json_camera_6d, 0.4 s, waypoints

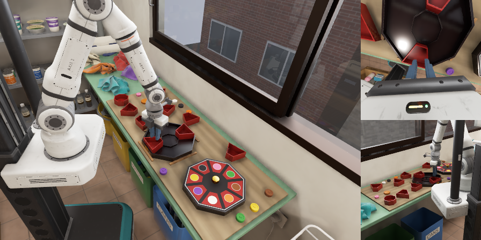R -114 71 1027, -6 79 60, 83 38 -41, 20. Base. Camera 1601, 6 -79 -61
{"arm": {"position": [-0.114, 0.071, 1.027], "rotation": [0.556, -0.476, 0.681, 0.829, 0.377, -0.414], "gripper": 0.020}, "base": [0.000, 0.000, 0.000]}

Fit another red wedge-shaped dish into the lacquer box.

{"arm": {"position": [-0.203, -0.015, 1.127], "rotation": [0.466, -0.514, 0.720, 0.882, 0.328, -0.337], "gripper": 0.020}, "base": [0.000, 0.000, 0.000]}
